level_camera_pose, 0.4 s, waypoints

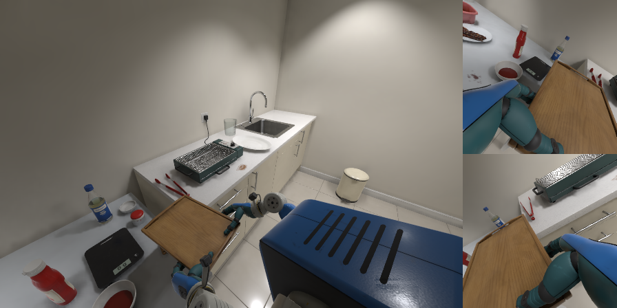R -31 539 413, -73 47 -49, -36 35 87, 82, tips 17 -1 125, 20 98 125, 4 95 125. L -113 539 285, 13 47 87, 93 -35 5, 83, tips 16 3 124, 20 -95 125, 4 -93 125. Base. Head -46 29. Camera 1494, 0 48 88, 100 0 0
R492635353427547451464535587082t500500500i500500500m500500500 L472635321513547587593465505083t500500500i500500500m500500500 B500500500 E500500

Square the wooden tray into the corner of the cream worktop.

R492634353427547451464534587065t498505501i501494501 L472634321514547587594465504080t499499501i502503500m500501500 B511433497
